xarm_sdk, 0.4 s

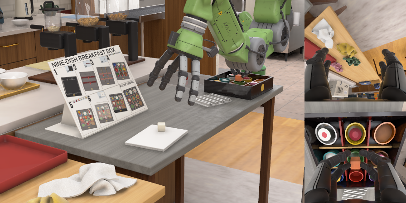R 271 -627 80, 0 0 -100, -95 30 0, 20, tips 18 -18 146, 18 18 147, -18 19 147, -18 -19 147. L 254 632 322, 27 26 -93, -69 72 0, 126, tips 18 74 147, 18 -74 147, -18 -74 147, -18 74 147. Base. Camera -78 1765 642, 30 -91 -28, -95 -32 0
right.set_servo_cartesian([270.7, -627.2, 79.7, 179.9, 0.1, -107.5])
right.set_gripper_position(134)
right.move_thumb(18.3, -17.9, 146.4)
right.move_index(18.4, 18.0, 146.6)
right.move_middle(-18.4, 19.4, 146.9)
right.move_ring(-18.4, -19.1, 146.8)
left.set_servo_cartesian([254.3, 632.2, 322.4, -179.9, 22.1, -136.0])
left.set_gripper_position(850)
left.move_thumb(18.4, 74.0, 146.6)
left.move_index(18.4, -74.1, 146.5)
left.move_middle(-18.4, -74.1, 146.5)
left.move_ring(-18.4, 74.1, 146.5)
base.move(0.0, 0.0, 0.0)

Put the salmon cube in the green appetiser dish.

right.set_servo_cartesian([270.2, -627.9, 61.0, 180.0, 0.1, -107.5])
right.move_thumb(18.3, -17.4, 146.5)
right.move_index(18.4, 17.6, 146.7)
right.move_middle(-18.4, 0.9, 139.9)
right.move_ring(-18.4, -0.2, 139.8)
left.set_servo_cartesian([254.3, 632.0, 322.6, -179.9, 22.1, -136.0])
base.move(0.0, -0.1, 0.0)
